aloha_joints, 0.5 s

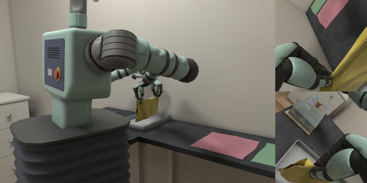R joints 78 17 -71 84 108 -66 -10, 390 144 143, 0 0 -100, -23 97 0, 0, tips 11 30 106, 15 39 104, 4 39 105. L joints 42 40 -21 92 95 -89 -12, 542 187 143, 14 3 -99, -38 93 -2, 0, tips 11 -31 106, 17 -40 105, 4 -40 106. Torso joints 285. Base. Camera -338 -905 429, 56 81 -18, 82 -57 -2
[0.730, 0.700, -0.374, 1.602, 1.649, -1.550, -0.211, 0.00, 0.011, -0.031, 0.106, 0.017, -0.040, 0.105, 0.004, -0.040, 0.106, 1.359, 0.300, -1.237, 1.472, 1.876, -1.145, -0.170, 0.00, 0.011, 0.030, 0.106, 0.015, 0.039, 0.104, 0.004, 0.039, 0.105, 0.285, 0.000, 0.000, 0.000]

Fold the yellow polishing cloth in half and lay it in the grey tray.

[0.752, 0.672, -0.394, 1.568, 1.627, -1.545, -0.223, 0.00, 0.014, -0.050, 0.099, 0.016, -0.030, 0.100, 0.004, -0.033, 0.102, 1.336, 0.330, -1.231, 1.475, 1.888, -1.150, -0.204, 0.00, 0.014, 0.050, 0.099, 0.017, 0.029, 0.100, 0.004, 0.033, 0.102, 0.285, 0.000, 0.000, 0.000]
